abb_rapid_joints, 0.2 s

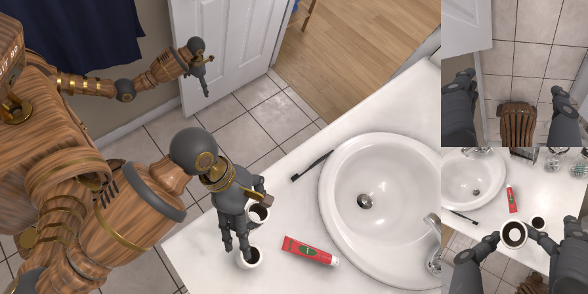R joints 25 132 101 -77 91 -23, 388 -590 1079, 30 -49 -82, -89 -45 -6, 42, tips 0 -31 145, 23 87 141, 0 29 146, -23 89 140. L joints 52 -17 61 -11 -114 99, 679 80 608, 0 0 -100, 0 -100 0, 126, tips 0 76 145, 23 -74 147, 0 -74 147, -23 -74 147. Torso joints 405. Camera 230 -632 1654, 29 32 -90, 81 -59 5
T_ROB_R: MoveAbsJ [24.9,131.9,101.5,-77.2,91.4,-22.5], vmax, fine, tool0;
T_ROB_R: g_MoveTo 42.3;
T_ROB_R: Set_thumb [0.0,-31.4,144.8];
T_ROB_R: Set_index [23.0,87.3,140.8];
T_ROB_R: Set_middle [0.0,28.6,146.2];
T_ROB_R: Set_ring [-23.0,88.6,140.3];
T_ROB_L: MoveAbsJ [51.9,-16.5,61.4,-11.1,-114.1,98.5], vmax, fine, tool0;
T_ROB_L: g_MoveTo 126.1;
T_ROB_L: Set_thumb [0.0,75.8,144.9];
T_ROB_L: Set_index [23.0,-74.1,146.5];
T_ROB_L: Set_middle [0.0,-74.1,146.5];
T_ROB_L: Set_ring [-23.0,-74.1,146.5];
Set_torso [405.4];

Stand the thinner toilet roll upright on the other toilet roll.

T_ROB_R: MoveAbsJ [28.2,130.0,96.5,-78.9,95.1,-31.0], vmax, fine, tool0;
T_ROB_R: g_MoveTo 27.2;
T_ROB_R: Set_thumb [0.0,-25.0,143.8];
T_ROB_R: Set_index [23.0,84.4,142.8];
T_ROB_R: Set_middle [0.0,19.1,144.3];
T_ROB_R: Set_ring [-23.0,88.9,140.5];
